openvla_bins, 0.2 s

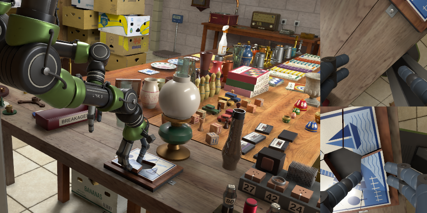R -87 179 1103, -10 93 34, -67 19 -72, 34, tips 0 -26 145, 12 24 146, -12 26 147. L -234 57 1202, -9 94 34, 0 34 -94, 74, tips 0 46 145, 12 -45 147, -12 -45 147. Base. Camera 1380, 9 -93 -34

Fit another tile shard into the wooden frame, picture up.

128 134 130 128 128 128 39 128 128 128 128 128 128 128 128 128 128 128 128 128 128 128 151 128 128 128 128 128 128 128 128 128 128 128 128
